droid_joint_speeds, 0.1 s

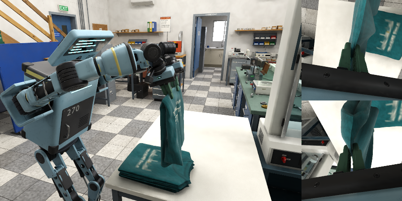R joints 135 8 -103 44 -63 79 -58, 662 -63 447, 31 28 -91, -94 -1 -33, 6. L joints 126 11 -80 48 96 -86 -52, 659 63 445, 32 -29 -90, -94 -1 -33, 7. Torso joints 469. Base. Camera 868 -827 696, -34 88 -32, 93 35 -1

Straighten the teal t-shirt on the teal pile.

[-0.14, -0.38, 0.04, -0.84, 0.03, 0.19, -0.40, 1.00, 0.01, -0.30, 0.02, -0.68, -0.02, -0.02, -0.38, 1.00, 0.000, 0.000, 0.000, 0.00]
